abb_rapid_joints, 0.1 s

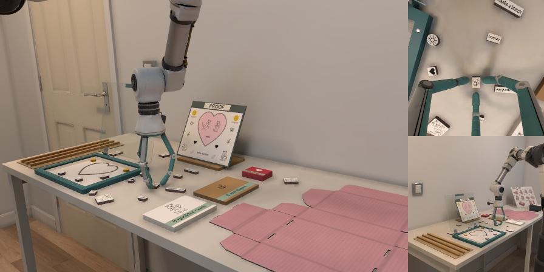R joints 29 105 -85 116 -105 35 -16, 162 -490 18, 0 0 -100, -81 -58 0, 32, tips 0 -22 200, 19 11 200, -20 11 200. Torso joints 497. Base. Camera -866 -535 394, 97 -10 -23, -11 -99 -4
MoveAbsJ [29.1,105.1,-85.4,115.8,-105.2,34.9,-16.1], vmax, fine, tool0;
g_MoveTo 31.7;
Set_thumb [0.0,-22.4,199.9];
Set_index [18.8,11.1,199.7];
Set_middle [-19.5,11.1,200.0];
Set_torso [497.0];
Set_base [0.0,0.0,0.0];

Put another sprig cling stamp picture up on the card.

MoveAbsJ [29.0,104.4,-85.7,115.4,-106.1,34.6,-15.4], vmax, fine, tool0;
g_MoveTo 31.8;
Set_index [18.9,11.3,199.6];
Set_middle [-19.7,11.1,199.9];
Set_base [0.0,0.1,0.0];
